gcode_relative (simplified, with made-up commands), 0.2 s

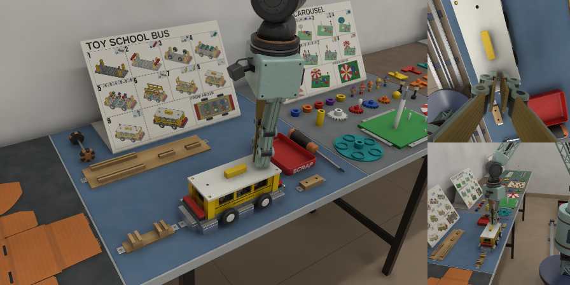R 412 -554 108, 1 -1 -100, -37 -93 0, 7. Base. Camera 860 -19 579, -44 -72 -54, -86 51 2

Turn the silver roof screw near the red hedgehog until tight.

G91 G1 X0.0 Y0.0 Z0.0 A0.0 B-0.1 C-17.2 S0.4
